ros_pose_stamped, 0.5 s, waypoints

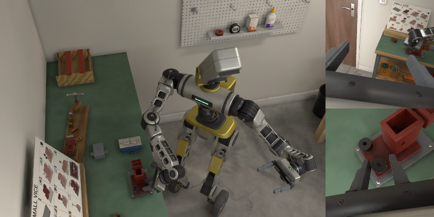R 534 -57 49, 27 -65 -71, -93 -38 0, 36. L 326 445 250, 82 -57 -7, -58 -81 -4, 110. Base. Camera 1241 494 1497, -59 -38 -71, -55 84 0
right_pose: {position: {x: 0.5340, y: -0.0566, z: 0.0489}, orientation: {x: 0.767, y: -0.515, z: 0.319, w: 0.212}}
right_gripper: {position: 0.0362}
left_pose: {position: {x: 0.3263, y: 0.4451, z: 0.2501}, orientation: {x: 0.692, y: -0.237, z: 0.655, w: 0.191}}
left_gripper: {position: 0.1100}
base: {forward: 0.0000, left: 0.0000, turn_left: 0.000}

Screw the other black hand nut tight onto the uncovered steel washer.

right_pose: {position: {x: 0.5348, y: -0.0577, z: 0.1096}, orientation: {x: 0.787, y: -0.542, z: 0.246, w: 0.164}}
left_pose: {position: {x: 0.3264, y: 0.4451, z: 0.2504}, orientation: {x: 0.692, y: -0.237, z: 0.655, w: 0.191}}
base: {forward: -0.0001, left: 0.0001, turn_left: 0.001}
